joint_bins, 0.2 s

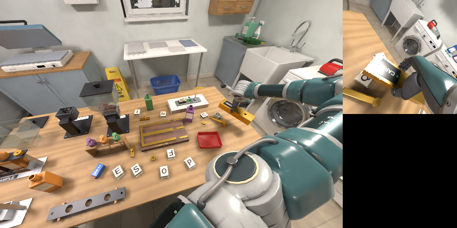R joints 50 113 -84 97 -122 55 -83, 235 -704 124, -2 0 -100, -2 -100 0, 52, tips 15 12 124, 24 79 125, 7 79 125, -10 43 56, -22 42 51. Torso joints 735. Base. Head -41 47. Camera 110 -60 636, 51 -45 -73, -66 -75 0

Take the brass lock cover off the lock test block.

126 133 116 123 132 127 145 99 128 128 128 128 128 128 128 128 128 128 128 128 128 128 128 128 128 128 128 128 128
